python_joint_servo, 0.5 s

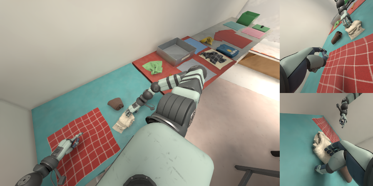R joints 158 101 -21 126 23 -5 -142, 284 -205 821, 9 21 -97, 34 91 23, 54, tips 13 6 104, 17 72 106, 3 72 104, -10 73 102. L joints 115 22 -12 121 -59 5 -97, 399 133 897, 15 -30 -94, -40 85 -33, 0, tips 27 -66 79, 24 -92 102, 5 -34 53, -8 -32 49. Torso joints 773. Base. Head -52 58. Camera 96 -55 1492, 33 -42 -85, -79 -62 0
right.servo_j([2.764, 1.759, -0.374, 2.202, 0.405, -0.091, -2.477])
right.gripper.move(0.054)
right.move_thumb(0.013, 0.006, 0.104)
right.move_index(0.017, 0.072, 0.106)
right.move_middle(0.003, 0.072, 0.104)
right.move_ring(-0.010, 0.073, 0.102)
left.servo_j([2.003, 0.375, -0.201, 2.112, -1.026, 0.090, -1.687])
left.gripper.move(0.000)
left.move_thumb(0.027, -0.066, 0.079)
left.move_index(0.024, -0.092, 0.102)
left.move_middle(0.005, -0.034, 0.053)
left.move_ring(-0.008, -0.032, 0.049)
torso.move(0.773)
base.move(0.000, 0.000, 0.000)
head.move(-0.907, 1.012)

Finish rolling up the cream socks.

right.servo_j([2.679, 1.793, -0.296, 2.182, 0.391, -0.145, -2.505])
right.gripper.move(0.039)
right.move_thumb(0.013, 0.013, 0.105)
right.move_index(0.018, 0.066, 0.105)
right.move_middle(0.003, 0.064, 0.105)
right.move_ring(-0.010, 0.063, 0.102)
left.servo_j([2.004, 0.375, -0.202, 2.113, -1.026, 0.089, -1.686])
left.move_index(0.024, -0.091, 0.102)
